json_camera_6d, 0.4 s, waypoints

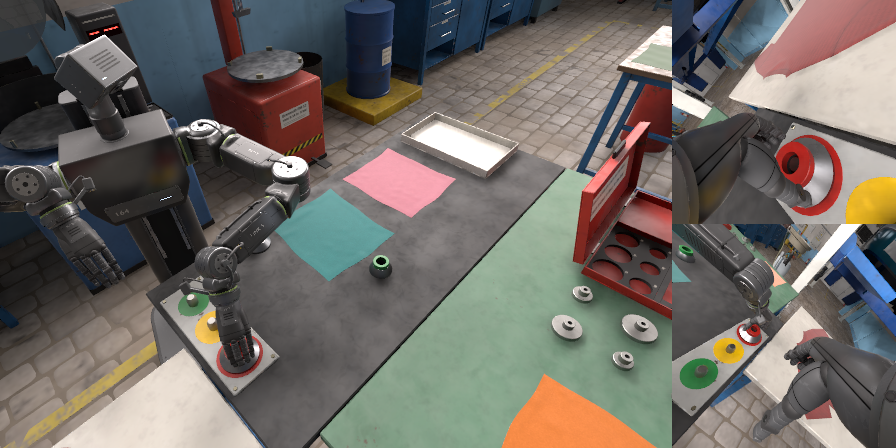R -477 86 804, 5 72 69, 75 44 -50, 81, tips 13 -10 103, 18 89 104, 3 90 105, -11 90 102, -24 88 86. L -227 272 863, 3 70 71, -31 -67 67, 73, tips 13 3 105, 18 -82 106, 3 -82 106, -11 -82 102, -23 -81 89. Base. Camera 1659, -4 -72 -69
{"right": {"position": [-0.477, 0.086, 0.804], "rotation": [0.662, -0.544, 0.516, 0.748, 0.435, -0.501], "gripper": 0.081, "thumb": [0.013, -0.010, 0.103], "index": [0.018, 0.089, 0.104], "middle": [0.003, 0.090, 0.105], "ring": [-0.011, 0.090, 0.102], "little": [-0.024, 0.088, 0.086]}, "left": {"position": [-0.227, 0.272, 0.863], "rotation": [-0.950, 0.242, -0.197, -0.311, -0.670, 0.674], "gripper": 0.073, "thumb": [0.013, 0.003, 0.105], "index": [0.018, -0.082, 0.106], "middle": [0.003, -0.082, 0.106], "ring": [-0.011, -0.082, 0.102], "little": [-0.023, -0.081, 0.089]}, "base": [0.000, 0.000, 0.000]}

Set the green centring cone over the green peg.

{"right": {"position": [-0.477, 0.086, 0.804], "rotation": [0.669, -0.540, 0.511, 0.742, 0.439, -0.507], "gripper": 0.081, "thumb": [0.013, -0.010, 0.103], "index": [0.018, 0.089, 0.104], "middle": [0.003, 0.090, 0.105], "ring": [-0.011, 0.090, 0.102], "little": [-0.024, 0.088, 0.086]}, "left": {"position": [-0.176, 0.226, 0.840], "rotation": [-0.949, 0.245, -0.196, -0.312, -0.668, 0.675], "gripper": 0.061, "thumb": [0.013, -0.003, 0.105], "index": [0.017, -0.077, 0.106], "middle": [0.003, -0.076, 0.106], "ring": [-0.011, -0.076, 0.102], "little": [-0.023, -0.077, 0.091]}, "base": [0.000, 0.000, 0.000]}
